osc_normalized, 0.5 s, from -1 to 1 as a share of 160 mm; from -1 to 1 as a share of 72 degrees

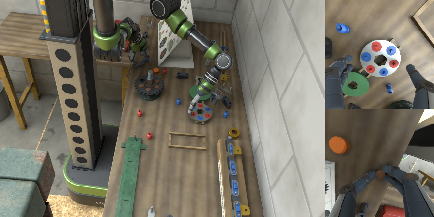R 141 200 840, 0 0 -100, -89 -45 0, 14, tips 0 -16 146, 12 14 147, -12 15 147. L 479 -89 877, 0 0 -100, -74 -67 0, 122, tips 0 70 145, 12 -69 146, -12 -69 147. Base. Camera 341 -1113 1894, -2 69 -72, 99 12 8

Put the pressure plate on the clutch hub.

[0.073, -0.244, 0.288, 0.003, -0.003, 0.069, 1.00, 0.000, 0.010, -0.007, 0.000, -0.016, -0.003, 0.000, -0.015, -0.007, 0.000, 0.002, 0.000, 0.000, 0.000, 0.000, -0.93, 0.000, 0.000, 0.000, 0.000, 0.000, 0.000, 0.000, 0.000, 0.000, 0.000, 0.000, 0.000]
